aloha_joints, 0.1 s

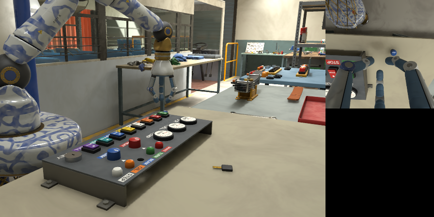R joints -59 34 1 87 -1 60 -2, 321 441 89, 0 -1 -100, 46 89 -1, 31, tips 0 -23 147, 20 12 146, -20 12 146. Torso joints 495. Base. Camera 846 -513 322, -46 85 -24, 88 48 1
[-1.023, 0.592, 0.023, 1.514, -0.023, 1.047, -0.037, 0.22, 0.000, -0.023, 0.147, 0.020, 0.012, 0.146, -0.020, 0.012, 0.146, 0.495, 0.000, 0.000, 0.000]

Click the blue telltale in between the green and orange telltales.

[-1.066, 0.700, 0.032, 1.379, -0.028, 1.064, 0.012, 0.22, 0.000, -0.023, 0.147, 0.020, 0.012, 0.147, -0.020, 0.012, 0.146, 0.495, 0.000, 0.000, 0.000]
